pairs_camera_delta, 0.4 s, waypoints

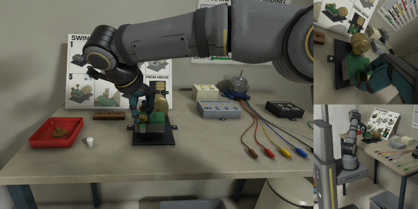R -38 34 487, -4 90 42, 69 -29 67, 12, tips 14 22 104, 13 56 106, 5 38 53. Base. Camera 1179, 4 -90 -42

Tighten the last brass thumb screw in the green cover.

position x=-1 y=+1 z=+0 rotation rx=+1.6 ry=-47.5 rz=-22.3 grip=+5 thumb thumb_x=+0 thumb_y=-3 thumb_z=+0 index index_x=+1 index_y=+2 index_z=+0 middle middle_x=+0 middle_y=+0 middle_z=+1 | base forward=+0 left=+0 turn_left=+0.0
